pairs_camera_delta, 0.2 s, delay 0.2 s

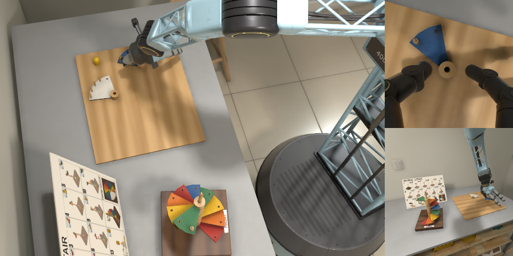R -172 -243 1672, -23 5 97, 89 -39 23, 47, tips 0 -36 176, 30 124 157, 0 35 178, -30 125 157. Camera 1433, 6 -47 -88

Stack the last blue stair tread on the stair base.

position x=-1 y=+13 z=+25 rotation rx=+0.0 ry=+0.1 rz=+0.4 grip=-15 thumb thumb_x=+0 thumb_y=+8 thumb_z=+0 index index_x=+0 index_y=+0 index_z=+0 middle middle_x=+0 middle_y=-8 middle_z=+0 ring ring_x=+0 ring_y=+0 ring_z=+0
